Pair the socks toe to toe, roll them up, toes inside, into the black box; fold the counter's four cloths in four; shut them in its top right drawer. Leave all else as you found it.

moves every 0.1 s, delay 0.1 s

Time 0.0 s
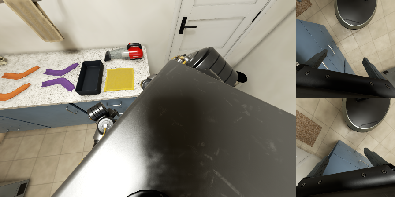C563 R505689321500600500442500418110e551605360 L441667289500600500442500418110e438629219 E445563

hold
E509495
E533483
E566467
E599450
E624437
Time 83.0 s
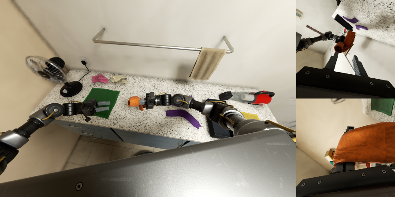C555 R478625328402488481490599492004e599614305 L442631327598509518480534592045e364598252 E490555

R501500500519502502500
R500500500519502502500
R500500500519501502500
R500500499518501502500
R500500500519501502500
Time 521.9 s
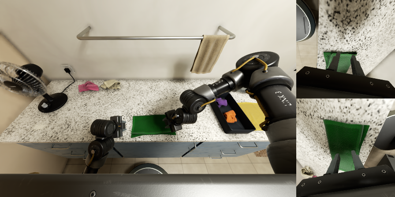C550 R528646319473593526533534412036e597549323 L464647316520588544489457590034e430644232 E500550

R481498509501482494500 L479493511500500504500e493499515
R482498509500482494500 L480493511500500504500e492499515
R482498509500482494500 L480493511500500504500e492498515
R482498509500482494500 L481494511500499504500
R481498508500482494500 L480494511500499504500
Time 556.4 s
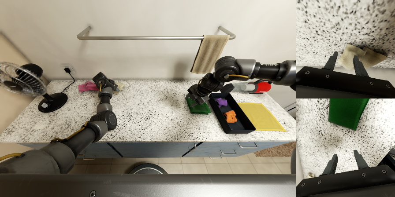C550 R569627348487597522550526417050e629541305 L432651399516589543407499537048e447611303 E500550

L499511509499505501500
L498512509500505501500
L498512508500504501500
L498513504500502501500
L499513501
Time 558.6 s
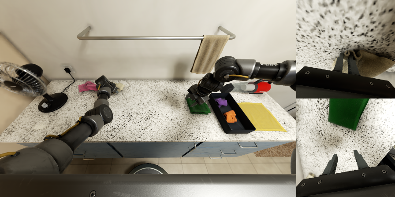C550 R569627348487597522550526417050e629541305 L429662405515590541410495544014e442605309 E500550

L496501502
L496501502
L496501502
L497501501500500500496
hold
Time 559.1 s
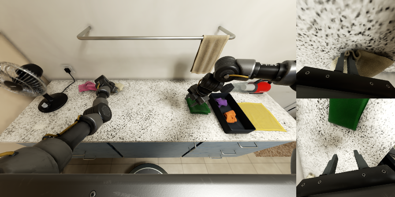C550 R569627348487597522550526417050e629541305 L427662406515590542410495543011e440604310 E500550

hold
hold
L502491496500502499500
L504480491500504498500
L506474489500505498500
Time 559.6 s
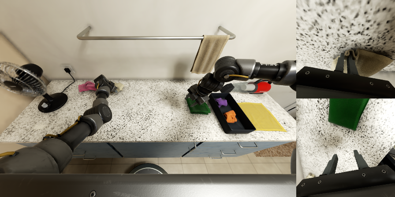C550 R569627348487597522550526417050e629541305 L428660405517590541411496545011e441605309 E500550

L507474489500505498500
L508472489500506498500
L507472488500506498500
L507470487501506499500
L508469487502506500500
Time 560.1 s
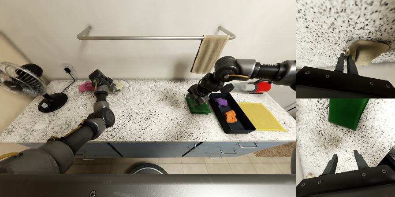C550 R569627348487597522550526417050e629541305 L431645399523589540415498553011e444609306 E500550

L511468486505507504500
L514469484508507508500
L516468483511507510500
L516467482511508510500
L517465481511509510500
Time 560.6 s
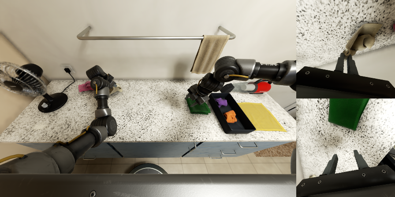C550 R569627348487597522550526417050e629541305 L438628391518585549424481562011e447616299 E500550

L516465482512508510500e493513487
L517464481512508511500e489512488
L518464481512509511500e488509491
L519464482511509511500e489505495
L521465484510508510500e489501500
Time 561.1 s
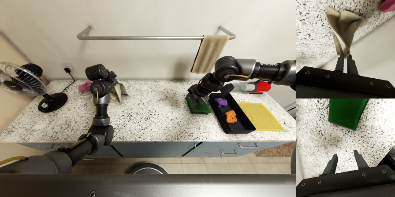C550 R569626348487597522550526417050e629541305 L447610381511576564440453565011e443623292 E500550

L524466487509508509500
L526467489507508508500
L525469490507507508500
L525470490507507508500
L524472491506507507500
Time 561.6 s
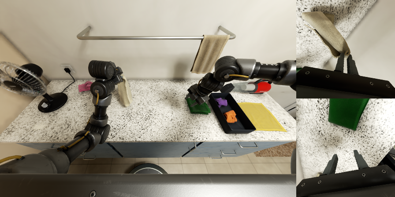C550 R569626348487597522550526417050e629541305 L460592374507568573458435564011e438621294 E500550

L522472491505506507500
L521474492505506507500
L520476492505506506500
L519478492505506505500
L519478492505505506500
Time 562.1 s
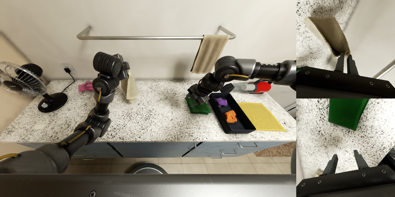C550 R569626348487597522550526417050e629541305 L471579369508561579474425561011e439614301 E500550

L518478493505505506500
L516480493504505505500
L510488495502503503500
L504495498501501501500
L500500500
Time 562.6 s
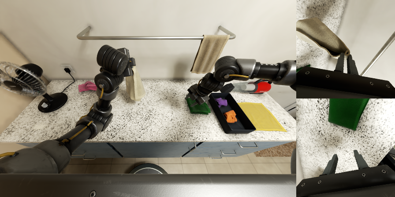C550 R569626348487597522550526417050e629541305 L479570366508557582485419557011e442608306 E500550

hold
hold
hold
hold
hold
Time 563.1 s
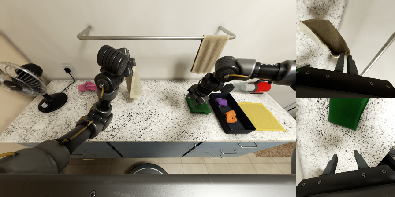C550 R569626348487597522550526417050e629541305 L479570366509557582485419557011e442608306 E500550

hold
hold
hold
hold
hold
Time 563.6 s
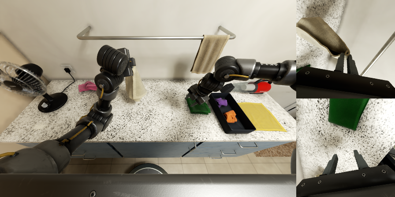C550 R569626348487597522550526417050e629541305 L479570366509557582485419557011e442608306 E500550

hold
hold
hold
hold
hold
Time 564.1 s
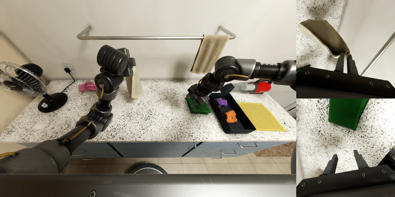C550 R569626348487597522550526417050e629541305 L479570366509557582485419557011e442608306 E500550

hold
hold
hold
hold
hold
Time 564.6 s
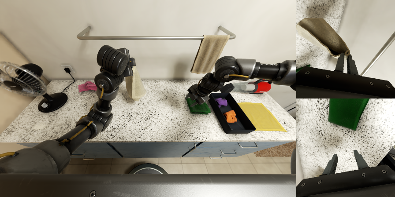C550 R569626348487597522550526417050e629541305 L479570366509557582485419557011e442608306 E500550

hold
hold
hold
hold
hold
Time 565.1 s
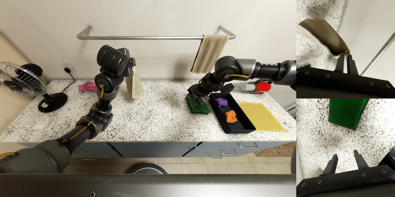C550 R569626348487597522550526417050e629541305 L479570366509557582485419557011e442608306 E500550

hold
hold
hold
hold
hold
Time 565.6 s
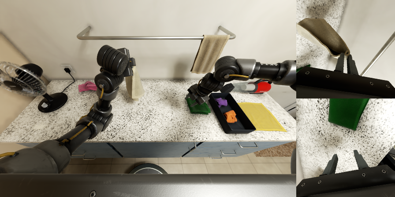C550 R569626348487597522550526417050e629541305 L479570366509557582485419557011e442608306 E500550

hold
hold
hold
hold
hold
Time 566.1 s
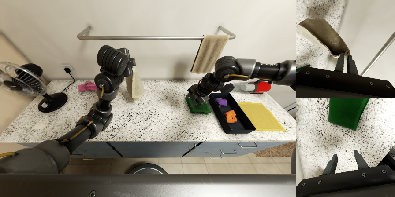C550 R569626348487597522550526417050e629541305 L479570366509557582485419557011e442608306 E500550

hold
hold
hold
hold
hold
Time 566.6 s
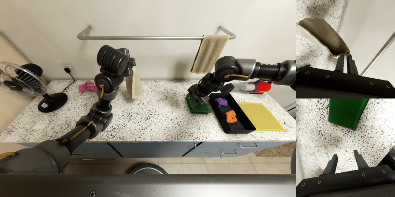C550 R569626348487597522550526417050e629541305 L479570366509557582485419557011e442608306 E500550

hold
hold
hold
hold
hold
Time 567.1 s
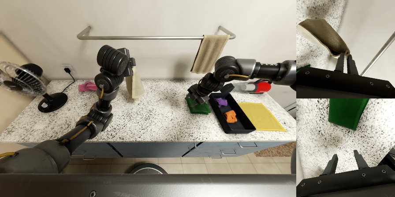C550 R569626348487597522550526417050e629541305 L479570366509557582485419557011e442608306 E500550

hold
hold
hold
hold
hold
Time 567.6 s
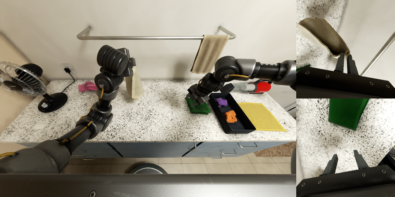C550 R569626348487597522550526417050e629541305 L479570366509557582485419557011e442608306 E500550

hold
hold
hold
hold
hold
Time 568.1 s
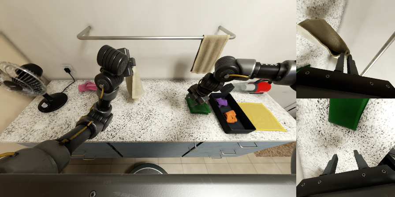C550 R569626348487597522550526417050e629541305 L479570366509557582485419557011e442608306 E500550

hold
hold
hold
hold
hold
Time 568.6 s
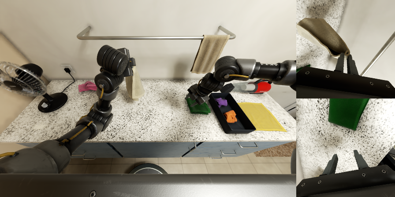C550 R569626348487597522550526417050e629541305 L479570366509557582485419557011e442608306 E500550

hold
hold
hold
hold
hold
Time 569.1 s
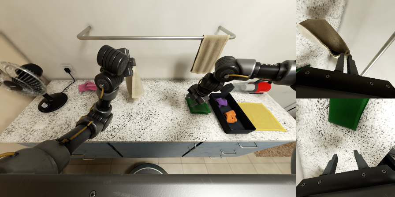C550 R569626348487597522550526417050e629541305 L479570366509557582485419557011e442608306 E500550

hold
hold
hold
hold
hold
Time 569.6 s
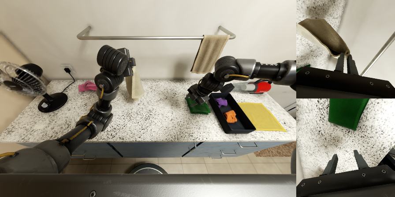C550 R569626348487597522550526417050e629541305 L479570366509557582485419557011e442608306 E500550

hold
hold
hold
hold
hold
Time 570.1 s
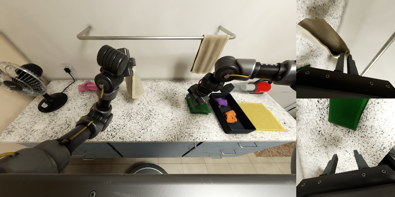C550 R569626348487597522550526417050e629541305 L479570366509557582485419557011e442608306 E500550

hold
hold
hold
R500499500
R500497500e501499500 L500500500e496499499
R500494500e501496500 Le494498497
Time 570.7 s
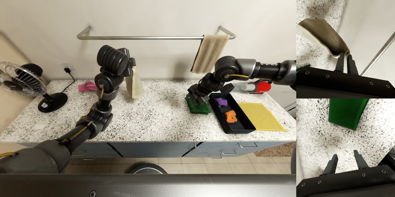C550 R569626348487597522550526417050e629541305 L479570366509557582485419557011e442608306 E500550

R500491500e500492500 Le494497494
R499488500e500488500 Le494497493
R499486499e500485500 Le493496492
R500484499e500483500 L500501500e492495490
R500481500e500482500 Le491493489
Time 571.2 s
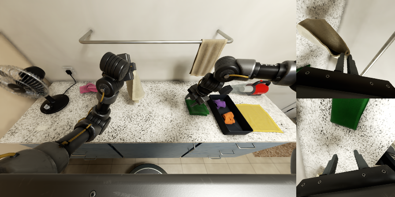C550 R569626348487597522549526417050e629542305 L479576367509557582485419557011e439612304 E500550

R500480500e500480500 Le489492488
R500479500e500479500 Le489491488
R500478500e500479500 L499500499e488490488
R500478500e500478500 Le488489489
R500479500e500479500 Le488488489
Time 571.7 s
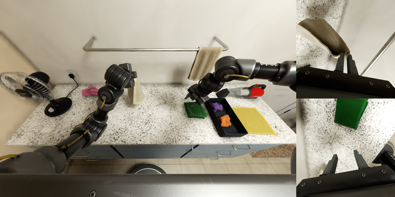C550 R569626348487597522550526417050e629543305 L479588366509557582485419557011e434619298 E500550

R499480500e500480500 Le488488490
R500482500e500481500 Le488488491
R500484499e500484500 Le490489493
R500485500e500486500 Le491490494
R500488500e500488500 L500499500e493491495
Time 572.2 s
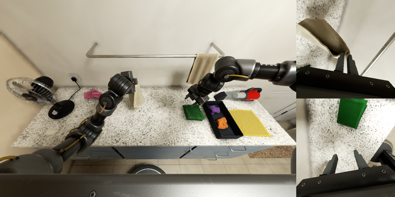C550 R569626348487597522550526417050e629542305 L479597366509557582485419557011e428622293 E500550

R500491500e500491500 Le495493497
R500495500e500495500
hold
R500499500
hold
hold
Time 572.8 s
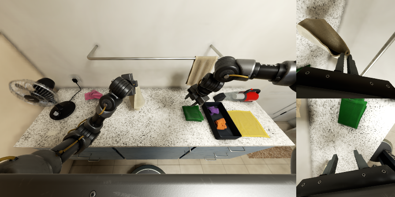C550 R569627348487597522550526417050e629541305 L479601366509557582485419557011e425622292 E500550

hold
R496502499503497498510 L502499501499498497500
R492505498505494497500 L505498503498497493500
R490507498506493496500 L506498504498497492500
R490507498506492495500 L507498504498496492500
R489507497507492495500 L507498504498495492500
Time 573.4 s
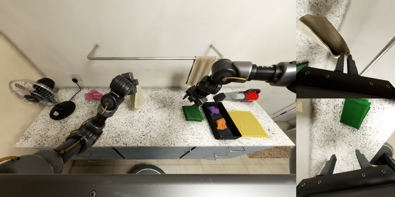C550 R566628347489596527556529422060e627542307 L481600368511558581477422559011e429622292 E500550

R489507498507492495500 L507497504497496491500
R488507498507492495500 L507497505497496491500
R488508498508491495500 L508498505497495491500
R488509497509490494500 L508498505497495490500
R486509497509490494500 L508498504497495489500
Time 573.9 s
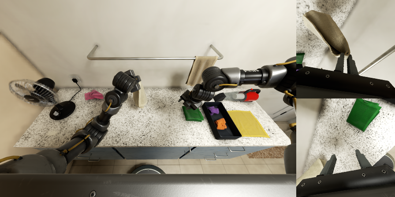C550 R561632346492592538570532436060e622545311 L484599370513560579460430560011e435622293 E500550

R485509497509490494500 L508498503497493489500
R485509497509489493500 L507498503498492490500
R484509497509488493500 L507499503497492490500
R484510497510489493500 L507499504497492489500
R484510497510489493500e475513511 L509498503497492489500
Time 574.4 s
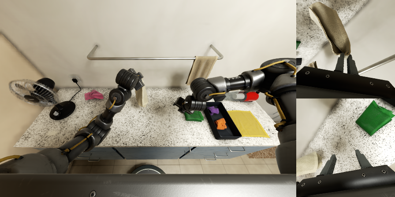C550 R553637345494586551585532457060e612551317 L489598372515561578440443557011e439620295 E500550

R484511497510488493500e476512510 L509499503497492489500
R484509497510488493500e477513509 L508499503497492489500
R483510496510489493500 L507499503497492489500
R483509497510489493500 L507499503497492489500
R484509497510489494500 L507499503497492489500
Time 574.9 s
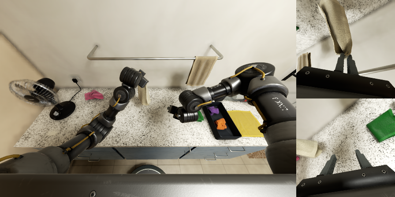C550 R544643343492576565595526482060e599558322 L493598374516562576422461549011e441618297 E500550

R485508497509489494500 L508498503497492490500
R486509496509490494500 L508499502497493491500
R486508497509490494500 L507499502497493491500
R487508497508491494500 L506499502498493491500
R486507497507491495500 L505498502498494491500
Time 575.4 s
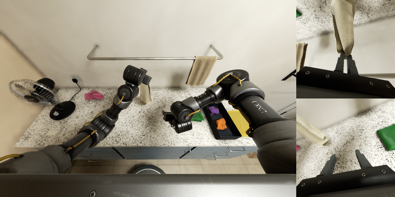C550 R536648341486565575599516504060e588567324 L497598376517564575410479539011e444616299 E500550

R487507497507492495500 L505499502498494492500
R488505498507492495500 L505499502498494493500
R490507497506492495500 L506499502498495493500
R489506498506493496500 L506499502498495493500
R490505498506494496500 L504500502498495494500
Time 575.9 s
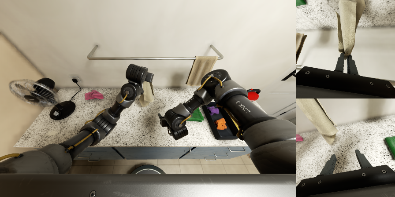C550 R529651340480556580598505521060e574568326 L500597377519564575404494529011e447615300 E500550

R494503498504496498500 L502499501499497496500
R498501499
hold
hold
hold
